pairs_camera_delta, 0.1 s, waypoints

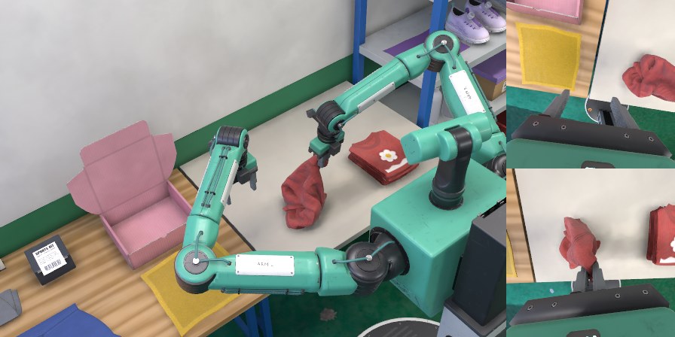R 224 -21 1792, -2 63 77, 74 -51 44, 8. L -37 72 1649, 9 72 69, 82 -45 36, 80. Base. Camera 2243, -9 -72 -69

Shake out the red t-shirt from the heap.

R: position x=-27 y=-54 z=-35 rotation rx=+3.5 ry=-4.8 rz=-0.3 grip=+1 | L: position x=+0 y=+0 z=+1 rotation rx=-0.4 ry=+0.2 rz=+0.3 | base forward=+0 left=+0 turn_left=+0.0
